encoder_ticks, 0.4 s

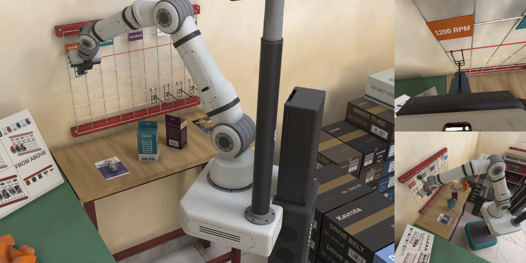R joints 10 26 89 -28 31 -132, 735 -169 354, 54 -33 -77, -59 -80 -7, 3. Torso joints 579. Camera -337 1201 1018, 35 -80 -48, -92 -39 -1
2159,2349,3058,1734,2395,542,3,579

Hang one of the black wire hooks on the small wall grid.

2165,2371,3031,1747,2400,524,0,579
